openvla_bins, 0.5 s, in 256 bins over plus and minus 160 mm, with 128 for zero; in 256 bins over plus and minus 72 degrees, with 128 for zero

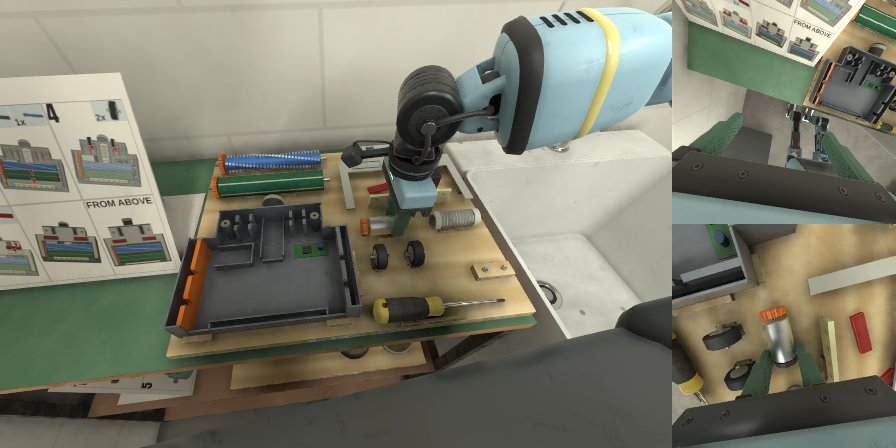R 105 -7 469, 0 62 79, -10 -78 61, 33. L -320 -12 137, 0 62 79, 98 -16 13, 110. Base. Head -12 52. Camera 411, 0 -62 -79

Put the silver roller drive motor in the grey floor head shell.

127 117 114 128 128 128 48 128 128 128 128 128 128 255 128 128 128 128 128
